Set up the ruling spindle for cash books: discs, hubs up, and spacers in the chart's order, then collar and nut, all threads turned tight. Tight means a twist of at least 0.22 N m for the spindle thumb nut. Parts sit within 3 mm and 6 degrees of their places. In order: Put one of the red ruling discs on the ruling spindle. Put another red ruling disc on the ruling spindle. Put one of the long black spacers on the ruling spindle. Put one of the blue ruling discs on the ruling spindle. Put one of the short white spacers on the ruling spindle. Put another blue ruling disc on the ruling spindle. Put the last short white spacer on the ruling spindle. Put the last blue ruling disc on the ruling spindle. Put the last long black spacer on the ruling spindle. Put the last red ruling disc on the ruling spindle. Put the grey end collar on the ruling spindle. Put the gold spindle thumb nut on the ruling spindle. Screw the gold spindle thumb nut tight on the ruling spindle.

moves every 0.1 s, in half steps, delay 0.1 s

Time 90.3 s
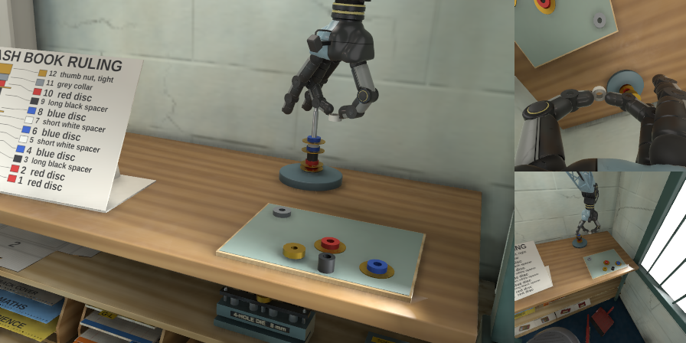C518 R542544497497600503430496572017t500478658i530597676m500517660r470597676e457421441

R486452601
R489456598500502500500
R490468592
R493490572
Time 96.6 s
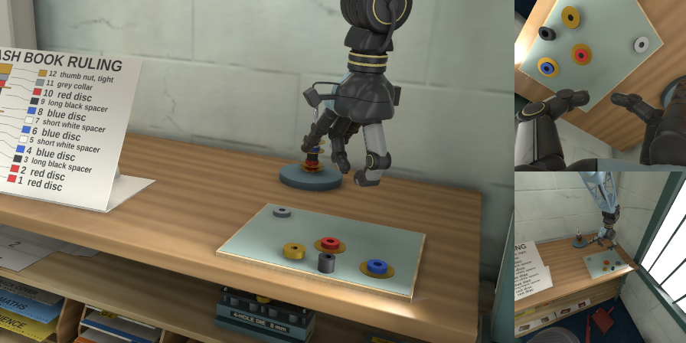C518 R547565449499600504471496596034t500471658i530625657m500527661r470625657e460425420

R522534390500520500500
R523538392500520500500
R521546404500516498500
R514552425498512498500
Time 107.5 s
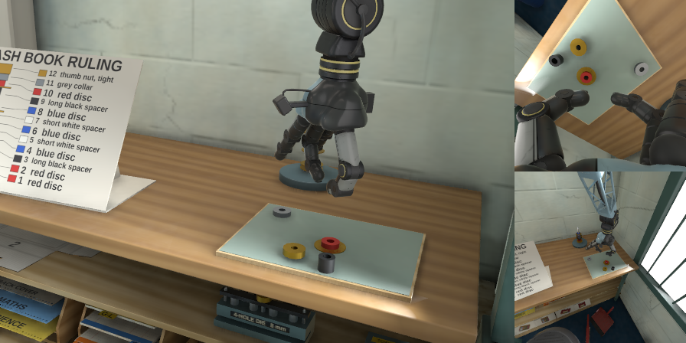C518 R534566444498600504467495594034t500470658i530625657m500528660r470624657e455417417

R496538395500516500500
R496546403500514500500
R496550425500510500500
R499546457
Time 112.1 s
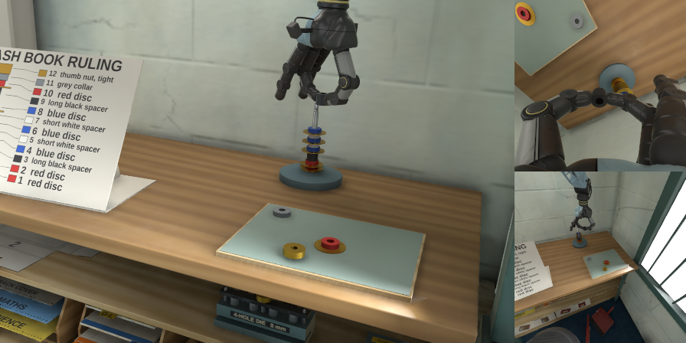C518 R537540506498600503442496582020t500476657i530599675m500519659r470596676e453417447

R506472595500488500500
R504494577500492500500
R504514546
R502524519500498500500e510524508
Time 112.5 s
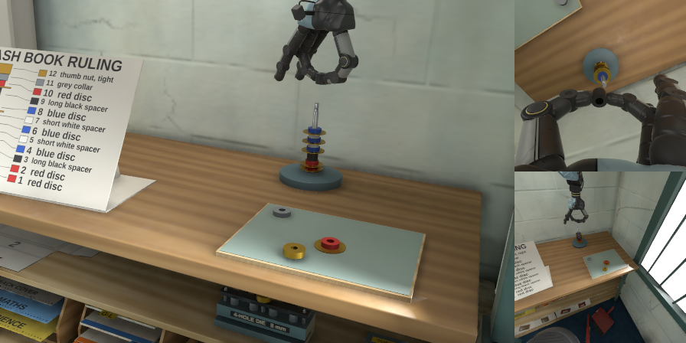C518 R538534525497600503436496577020t500476657i530599675m500519659r470596676e454423458

hold
hold
R498498502502500498500
R498500502
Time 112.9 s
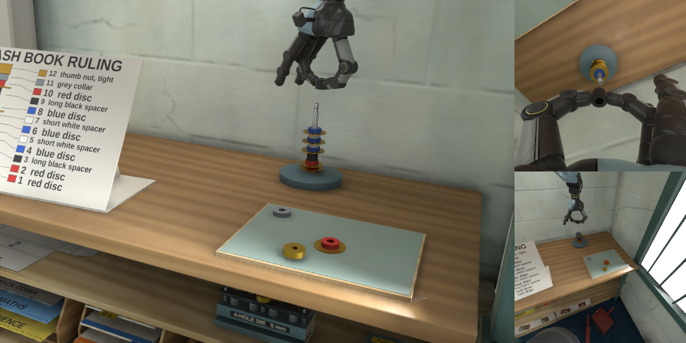C518 R539537527497600503435496576020t500476657i530599675m500519659r470596676e455426459

hold
hold
hold
R496516499
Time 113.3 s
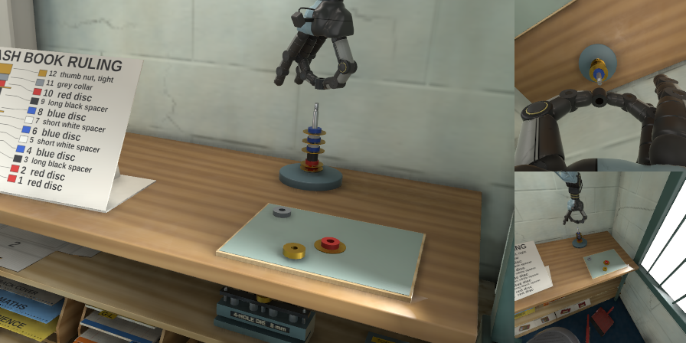C518 R538537527497600504435496576020t500476657i530599675m500519659r470596676e455425458

R493532496
R491538496
R495530497
R498520500
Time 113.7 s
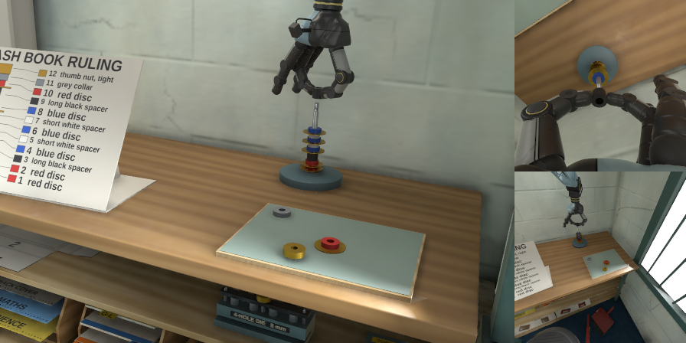C518 R537543527497600504435495576020t500476657i530599675m500519659r470596676e456426458

R500516500
R500518500
R498522500
R500526500
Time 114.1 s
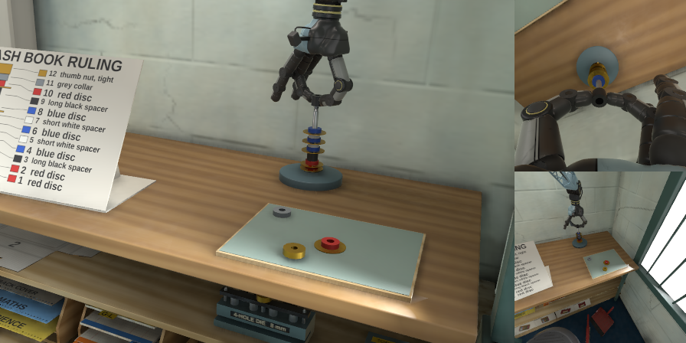C518 R537547527497600504435495576020t500476657i530599675m500519659r470596676e457428459

R500530500
R500540500
R500546500
R500540500
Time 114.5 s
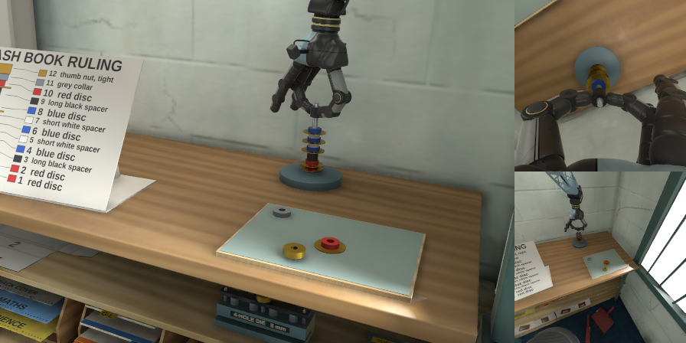C518 R537553527497600504435495576020t500476657i530599675m500519659r470596676e458431459

R500528500
R500512500
R500504500t500504499i500499500m500495498r500499501
Rt500501500m500498500r500499500
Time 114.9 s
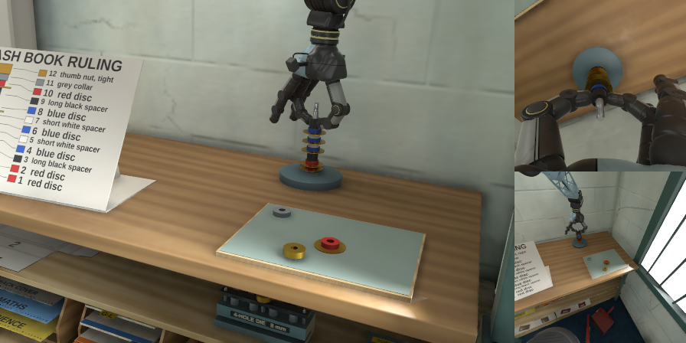C518 R537559527497600504435495576020t500476657i530599675m500519659r470596676e459434460

Rt500499500i500501500m500501500r500500499
Ri500501500r500501500
Rr500501500
Rt500499500m500501500
Rt500496500m500503500
hold
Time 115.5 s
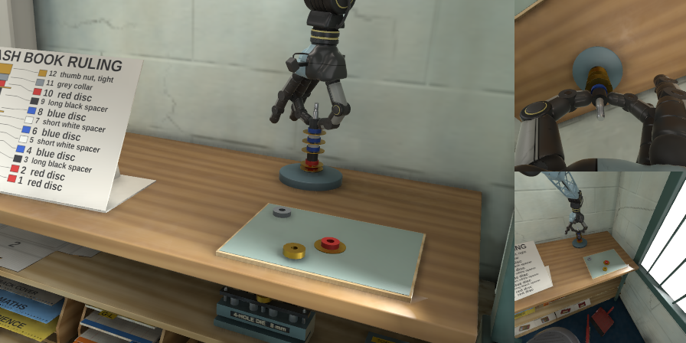C518 R537559527497600504435495576023t500475657i530599675m500521660r470596676e459434460

Ri500501499r500502499
Rt500500501i500513492m500502500r500515492
Rt500501500i500516490r500519489
Rt500501500i500516489r500519488
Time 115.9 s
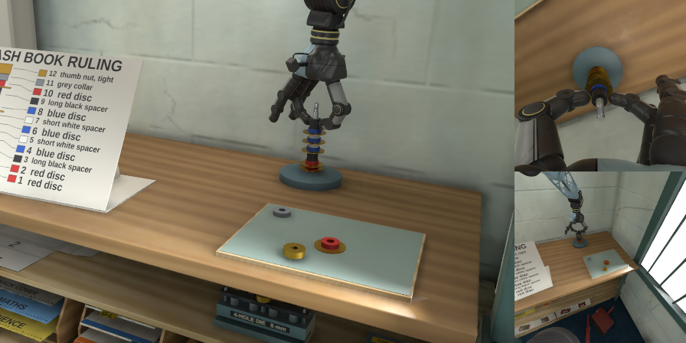C518 R537559527497600504435495576029t500472658i530606671m500524660r470604672e459434460

Ri500514490m500501500r500515489
Ri500510492r500510492
Ri500507494r500506495
Rr500503497
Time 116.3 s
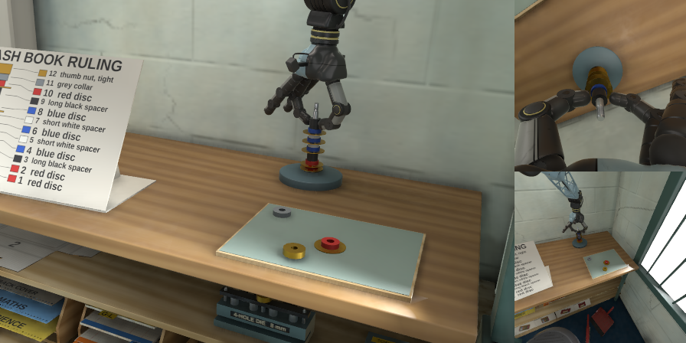C518 R537559527497600504435495576030t500472657i530622659m500525660r470622659e459434460

R500488500t500499500i500502498m500502500r500502498
R500470500
R498442498t500498501m500502500
R497418493
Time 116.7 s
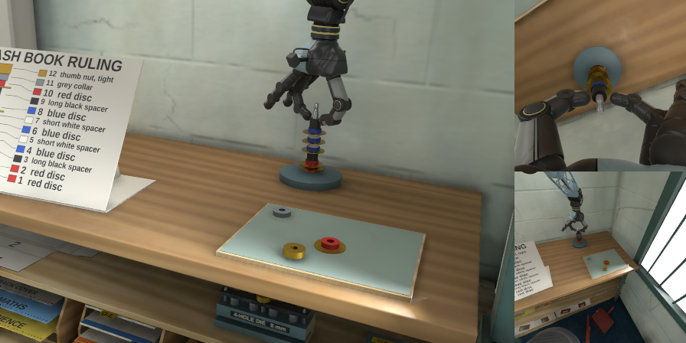C518 R537555527497600504435495576032t500472657i530624657m500526660r470624657e459433460

R498422473
R496452442t500499500
R495494411500502502500
R496520395500504502500
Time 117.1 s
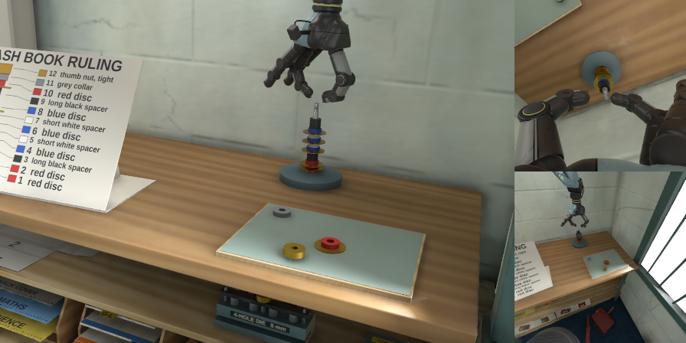C518 R536543516498600504436496576034t500471658i530624657m500527660r470624657e455422452

R497532389500504502500
R498536387500504502500
R502538386500506500500
R502540386500506500500
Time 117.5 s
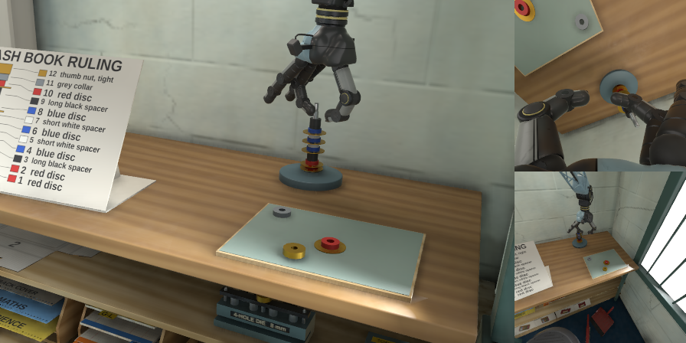C518 R536549497497600504438495578034t500471658i530624657m500527660r470624657e455419442

R502544388498506500500
R501546390498506500500
R501548392500508500500
R501550392500508500500
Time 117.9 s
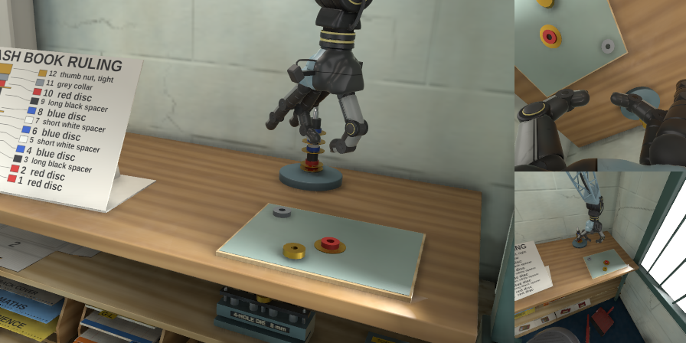C518 R537559472498600504442496581034t500471658i530624657m500527660r470624657e456419428

R501550390500506500500
R501548392500506500500
R500550396500506500500
R501556402
